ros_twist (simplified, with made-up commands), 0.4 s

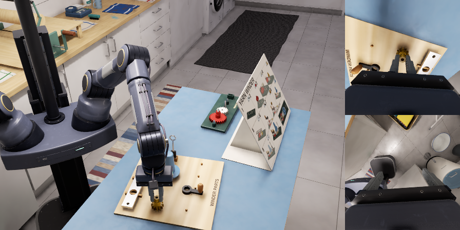R 375 -425 1168, 0 0 -100, 0 -100 0, 110. L 598 229 911, 0 1 -100, -45 -89 -1, 17. Base. Camera 1341 -19 1768, -76 32 -57, 41 91 -4

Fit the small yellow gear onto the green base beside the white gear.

right_twist: {linear: {x: 0.000, y: 0.000, z: 0.000}, angular: {x: 0.00, y: 0.00, z: 0.00}}
right_gripper: {position: 0.110}
left_twist: {linear: {x: -0.001, y: 0.003, z: 0.058}, angular: {x: 0.00, y: 0.00, z: 0.00}}
left_gripper: {position: 0.000}
cmd_vel: {linear: {x: 0.000, y: 0.000}, angular: {z: 0.000}}
